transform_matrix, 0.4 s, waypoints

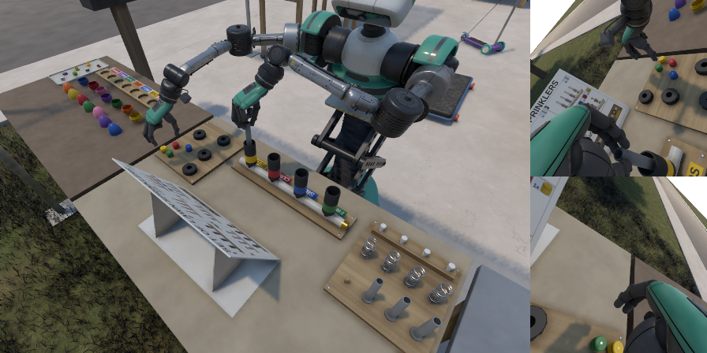R 690 -412 105, 0 -2 -100, 97 -22 0, 68, tips 15 6 124, 24 88 126, 6 89 125, -10 40 66, -21 39 60. L 533 -142 204, 5 5 -100, -84 54 -2, 11, tips 15 -33 124, 24 -58 125, 6 -59 126, -10 -41 61, -22 -40 54. Base. Camera 991 375 699, -48 -48 -73, -67 74 -3
right matrix: 0.222 0.975 -0.001 0.690 0.975 -0.222 -0.016 -0.412 -0.016 0.003 -1.000 0.105; gripper: 0.068; thumb: 0.015 0.006 0.124; index: 0.024 0.088 0.126; middle: 0.006 0.089 0.125; ring: -0.010 0.040 0.066; little: -0.021 0.039 0.060
left matrix: -0.541 -0.839 0.052 0.533 -0.838 0.543 0.045 -0.142 -0.066 -0.019 -0.998 0.204; gripper: 0.011; thumb: 0.015 -0.033 0.124; index: 0.024 -0.058 0.125; middle: 0.006 -0.059 0.126; ring: -0.010 -0.041 0.061; little: -0.022 -0.040 0.054
base: 0.000 0.000 0.000

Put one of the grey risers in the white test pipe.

right matrix: 0.222 0.975 -0.001 0.690 0.975 -0.222 -0.016 -0.412 -0.016 0.003 -1.000 0.106; ring: -0.010 0.040 0.067; little: -0.021 0.039 0.059
left matrix: -0.541 -0.840 0.051 0.532 -0.839 0.543 0.045 -0.141 -0.066 -0.019 -0.998 0.146; gripper: 0.000; thumb: 0.015 -0.038 0.123; index: 0.023 -0.056 0.125; middle: 0.006 -0.054 0.124; ring: -0.010 -0.041 0.060; little: -0.021 -0.040 0.055
base: 0.000 -0.001 0.000
